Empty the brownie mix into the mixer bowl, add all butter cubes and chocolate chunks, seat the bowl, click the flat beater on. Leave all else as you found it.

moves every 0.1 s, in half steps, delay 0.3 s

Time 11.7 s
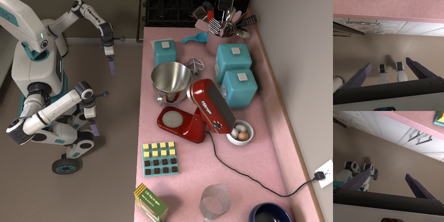C555 R416786421500600500522500402128e357735378 L424787524500600500522500402128e378730582

hold
R500496500 L500496500
R500488500e500488500 L500488500e500488500
R500478500e500476500 L500478500e500476500
R500466500e500466500 L500466500e500466500
R500458500e500460500 L500458500e500460500
R500448500e499452502 L500448500e500454497
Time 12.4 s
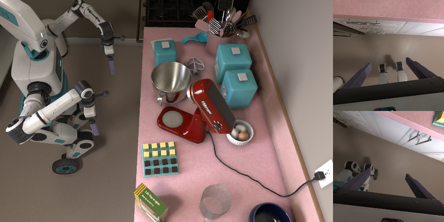C555 R416784421500600500522500402128e357734378 L424785524500600500522500402128e378729582

R500450500e499454502 L500450500e500454497
R500456500e500458500 L500456500e500458500
R500460500e500460500 L500460500e500460500
R500460500e500460500 L500460500e500460500
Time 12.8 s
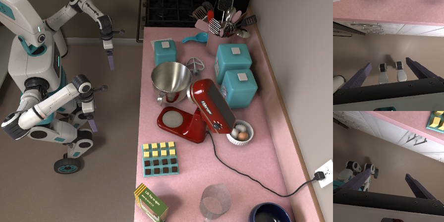C555 R416774421500600500522500402128e357725378 L424774524500600500522500402128e378721582

R500462500e500460500 L500462500e500460500
R500460500e500460500 L500460500e500460500
R500462500e500460500 L500462500e500462500
R500460500e500460500 L500460500e500460500
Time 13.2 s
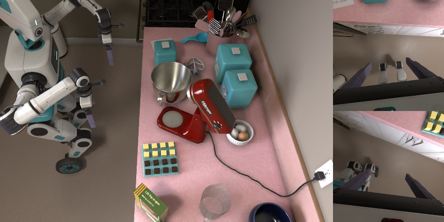C555 R416765421500600500522500402128e357716379 L424765524500600500522500402128e378711582

R500460500e500460500 L500460500e500460500
R500460500e500460500 L500460500e500460500
R500460500e500460500 L500462500e500460500
R500462500e500462500 L500464500e500460500
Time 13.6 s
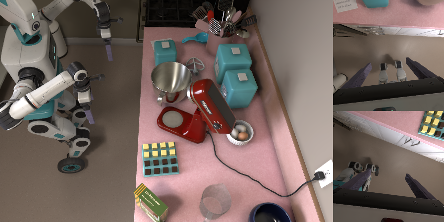C555 R416757421500600500522500402128e357707379 L424757524500600500522500402128e378703582

R500462500e500462500 L500462500e500462500
R500462500e500462500 L500460500e500462500
R500462500e500462500 L500462500e502462501
R500466500e501464498 L500466500e502462501
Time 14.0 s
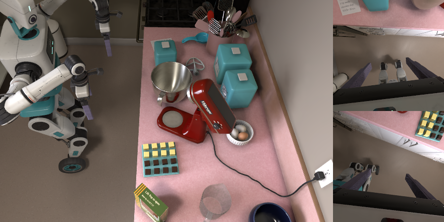C555 R416748421500600500522500402128e357698379 L424748524500600500522500402128e378694582

R500474500e501468496 L500474500e502464504
R500484500e500478497 L500484500e502476501
hold
hold
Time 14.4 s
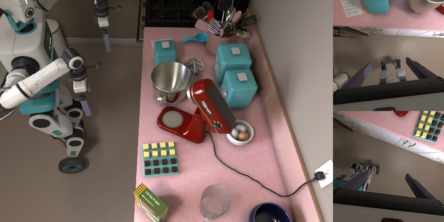C555 R416740421500600500522500402128e357690378 L424740524500600500522500402128e378686582

hold
hold
hold
R500500500
R498500503502502501500
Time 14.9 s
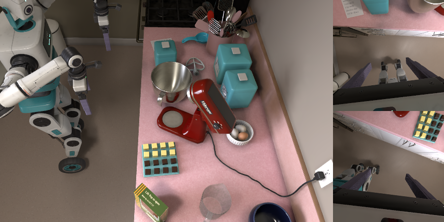C555 R416739421500600500522500402128e357688378 L424739524500600500522500402128e378683582

R496502509505504503500
R491504516509506504500e497498500
R489504522511510505500e494496501
R486502530514516508500e494496501
R482502539519520511500e493498500 L500500500
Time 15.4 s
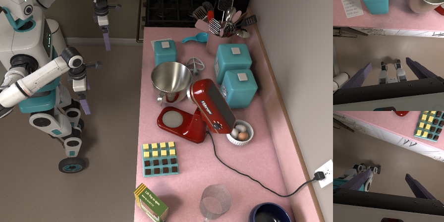C555 R416739423498600502520503402128e357688378 L424739524500600500522500402128e378683582

R480502545525522513500e490496500
R477498550527526517500e488496499
R478492555528532520500e488496499
R480484562533536523500e487496501
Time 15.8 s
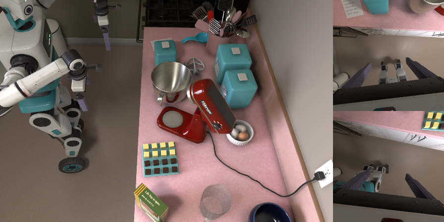C555 R412740430493599515507516401128e356687378 L424739524500600500522500402128e378683582

R482476566536540526500e483496500
R487468567538546530500e481496499
R493458569540550536500e481496499
R502446566543554540500e481496499
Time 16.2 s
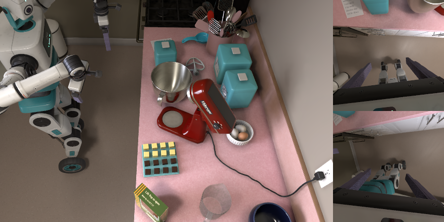C555 R408738443485590540478537410128e353686378 L424739524500600500522500402128e378683582

R517436559545558544500e478498499
R528426550547560548500e477500498
R545416537550562553500e476498500
R559410520554564558500e474498499
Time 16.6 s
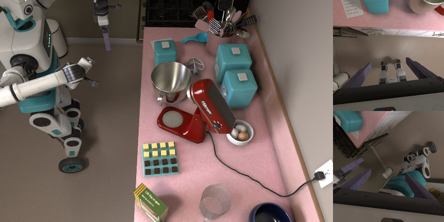C555 R407728457485569571435548440128e349685378 L424739524500600500522500402128e378683582

R574408499558564564500e471500499
R585408474561564566500e471502499
R594412447567564568500e468504500
R601422420572562568500e467504498
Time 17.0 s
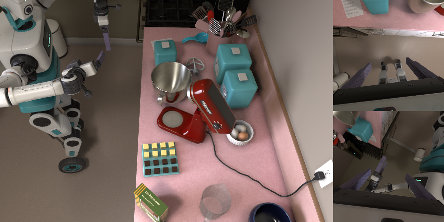C555 R418709463504533594403525496128e344684378 L424739524500600500522500402128e378683582

R601436393576560569500e468506500
R598452366580556570500e467506498
R592466344587554567500e470510498
R584474331592554561500e470512498
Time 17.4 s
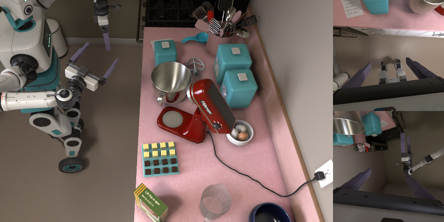C555 R439692450542496591415464538128e338684378 L424739524500600500522500402128e378683582

R572482323595550556500
R555494323597546550500
R539514329601542545500
R524536340603536542500e479526492
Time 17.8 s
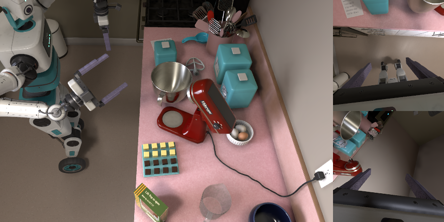C555 R458685415580477555461410519128e331686378 L424739524500600500522500402128e378683582

R511554358604530537500e481526492
R498566378602526533500e480524493
R489574401600522532500e482520494
R483578424598518528500e485514497
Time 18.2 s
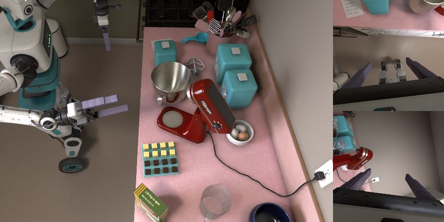C555 R466690379598483512490412454128e326689377 L424739524500600500522500402128e378683582

R480578446593516525500e488510499
R478576465588514521500
R478568482582510519500
R481558496577508516500
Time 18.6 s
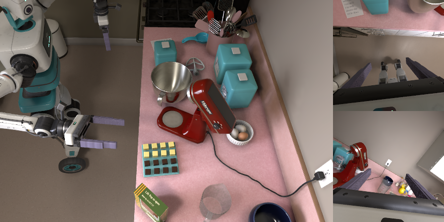C555 R463707360600505492494466406128e322695375 L424739524500600500522500402128e378682582

R481552506571506514500e492504501
R482544514564504514500e494502501
R484532518558502512500
R486524520550502509500
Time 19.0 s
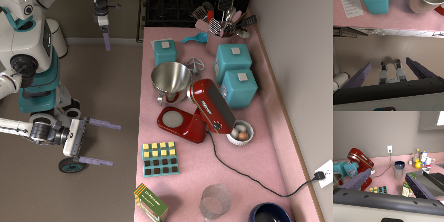C555 R459721357597523494488526404128e320699375 L424739524500600500522500402128e378683582

R489520519541502507500
R492514519534500507500
R494510515527500504500
R496506509518500503500
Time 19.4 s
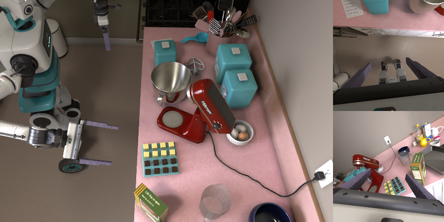C555 R455728361595531504483562423128e318701375 L424739524500600500522500402128e378683582

R497502505510498503500
hold
R500500500500500500500
hold
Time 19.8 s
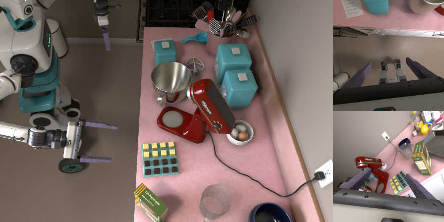C555 R454730363594533509480574435128e318702374 L424739524500600500522500402128e378683582

R500500500
hold
B505500496
B516500487
B528499477
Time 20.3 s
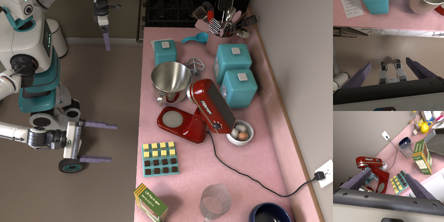C555 R454729364594533510481574436128e318703374 L424739524500600500522500402128e378683582

R506504499 B539499468
L504502498 B548498461
B556498455
B561497450
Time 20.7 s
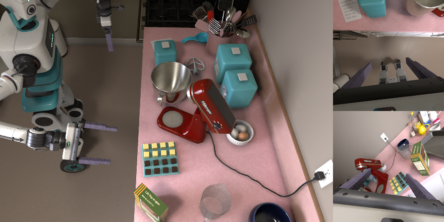C555 R454729360594533506478574437128e319703376 L431739521500600500518500402128e387682581

R501502498 B564497447
B565497446
R498500499 B563497448
B559497451
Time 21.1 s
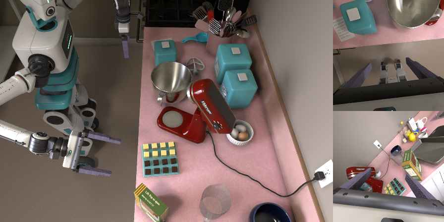C555 R458729346594533494470574440128e325703380 L456739509500600500505500400128e421682574

B553498456
B545498462
B536499470
B525499479
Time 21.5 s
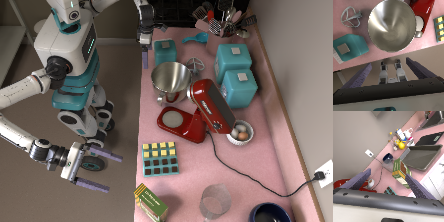C555 R459730330592533479461574445128e333703384 L483739491500600500489500401128e458683561

R499498502 B513500489
R500498503 L498498503
hold
hold
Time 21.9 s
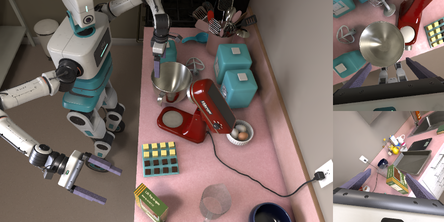C555 R458730319590533470456574450128e338703386 L498739477500600500480500402128e480683550

hold
hold
hold
hold
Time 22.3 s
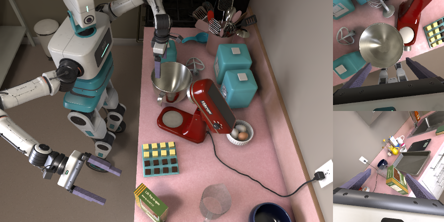C555 R458729319589533470456574450128e339703386 L498739477500600500479500402128e480683549

hold
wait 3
Re495522497
Re493540493
Re496540492
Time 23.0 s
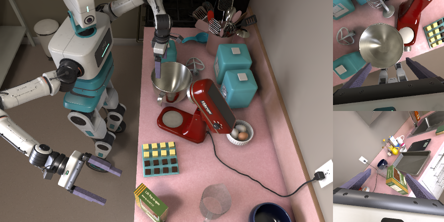C555 R458729319589533470456574450128e339703386 L498739477500600500479500402128e481683549

Re499538492
Re499544492
Re497548493
Re500548493
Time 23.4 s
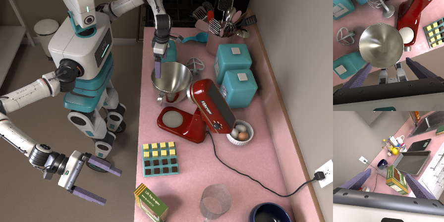C555 R458730319589533470456574450128e338709385 L498739477500600500479500402128e481683549

Re503550492
Re507550493 Le499502502
Re511550491
Re513552492
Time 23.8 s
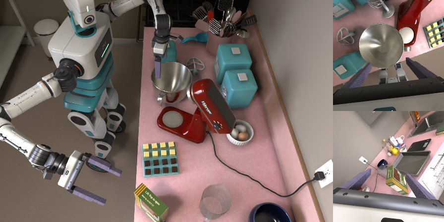C555 R458729319589533470456574450128e338719383 L498739477500600500479500402128e481682549

Re515554493
Re517546493
hold
hold
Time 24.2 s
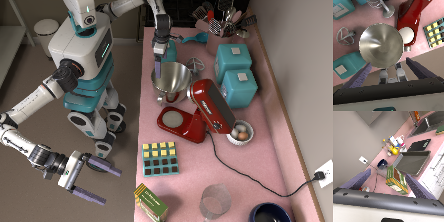C555 R458729319589533470456574450128e340730381 L498739477500600500479500402128e481683549

hold
hold
R519516501500500500460e505504496 L500500527
R538536502500500500460e511502491 L503498558
R555554505500500500460e518496486 L506496585
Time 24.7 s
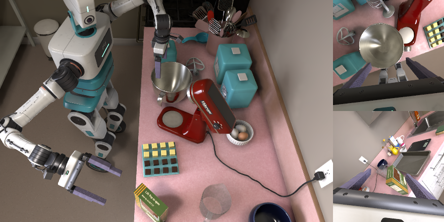C555 R458730319589533470456574450128e342736380 L498739477500600500479500402128e481683549

R564566507e524488480 L506496602
R558560505500502500460e523490482 L504496608
R545546503500502500469e518490486 L504496611
R523524502 L504496611
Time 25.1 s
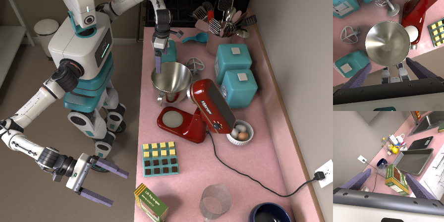C555 R466737320589533470456574450122e344736378 L499739488500600500479500402128e481682561

L504496611
L502496610
L502496610e462522584
L504496611e459524579
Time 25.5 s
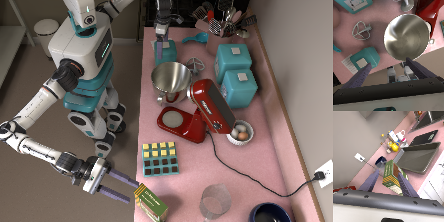C555 R475747321589533470456574450070e349734375 L500738512500600499479499402128e478685583

L504496608e459528571
L504496591
L503498568
L502498536
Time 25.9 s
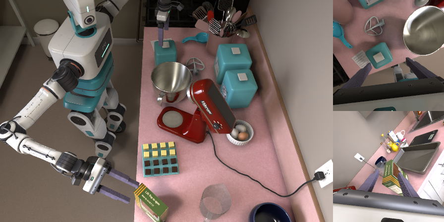C555 R475747321589533470455574450070e349734375 L500737536500600499479499402128e470691602

hold
L500500500
hold
hold
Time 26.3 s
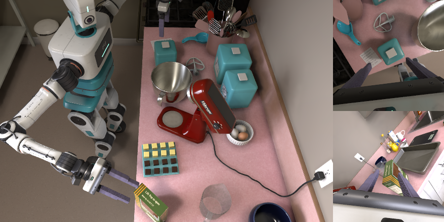C555 R475747321589533470455574450070e349734375 L501737551500600499479499402128e464696612

hold
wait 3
R511500505
R522498511
R528498513
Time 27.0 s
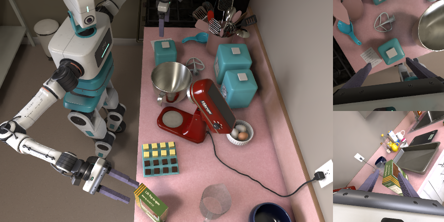C555 R475747321589533469455574450070e349734375 L501737551500600500479500402128e464696611

R525498513498500499500
R517496510
R509492504
R503488500
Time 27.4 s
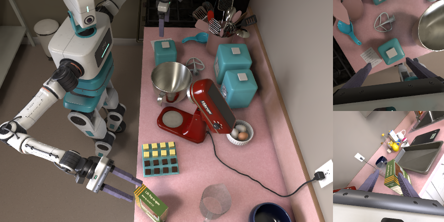C555 R479746322589533469455574450070e351732374 L501737551500600500479500402128e464696611

R502486501
R504484505
R507482510
R511480513
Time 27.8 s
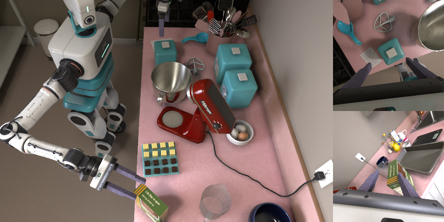C555 R481745323589533469456574450070e352732373 L501737551500600500479500402128e464696611

R514480515
R518480520
R523484526
R528492533
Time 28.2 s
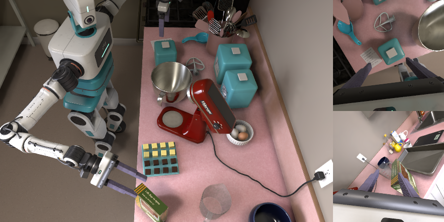C555 R483741325589532469456574450070e353731372 L501737551500600500479500402128e464696611

R535498537
R535504537
R532506538498500503507
R518502523489500512500
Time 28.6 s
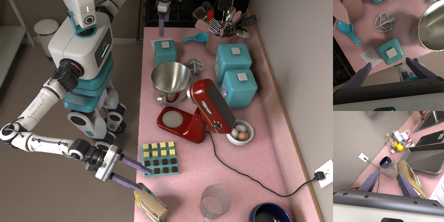C555 R488738331589533469456574450070e356730370 L501736551500600500479500402128e464696611

R505496506479500519514
R496498495474498523500
R491502489473498525521
R488506486473500525500
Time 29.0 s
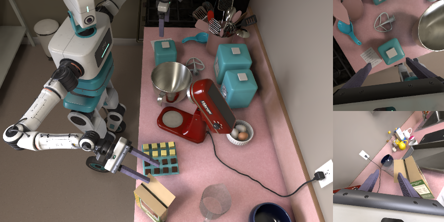C555 R494738338588535468453571447070e361728368 L501737551500600500479500402128e464696611

R484508484473500525528
R484508481473500525500
R482510477473500525507
R479510475473500525500
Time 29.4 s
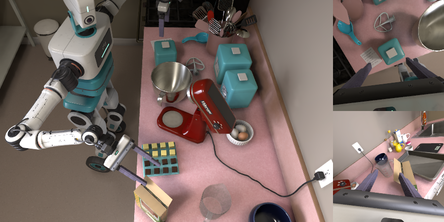C555 R492739336581543460442549435088e364726367 L501737551500600500479500402128e464696611

R477512474473502525507
R475514473473502525500
R477520471475500521500e499506502
R491532474480500508500
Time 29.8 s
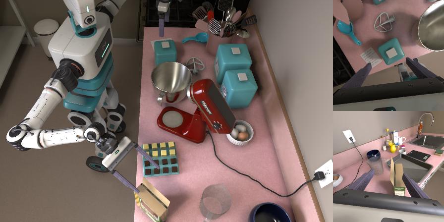C555 R488741331573548451436523427105e366726366 L501737551500600500479500402128e464696611

R507548476485502494500
R520564475488500486500
R524576473487500483500
R526580474486500485500
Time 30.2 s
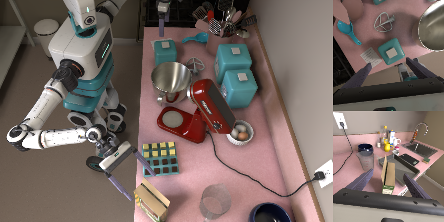C555 R484745325566547442434500425112e366726366 L501737552500600500479500402128e464696611

R526580477486500485460
R525576479491498489460
R521570481496498495460
R517560480498500499463
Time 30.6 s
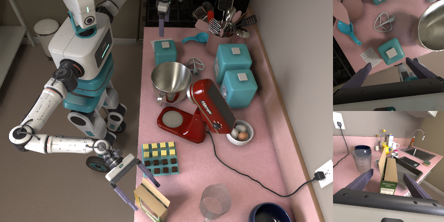C555 R489761319570534437433499426112e368726365 L501736551500600500479500402128e464696611

R516552484
R509532491e528498495
Re511496498
hold
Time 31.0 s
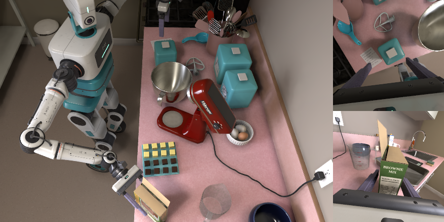C555 R494776315572528436434499425072e377727363 L501736551500600500479500402128e464696611

hold
hold
hold
hold
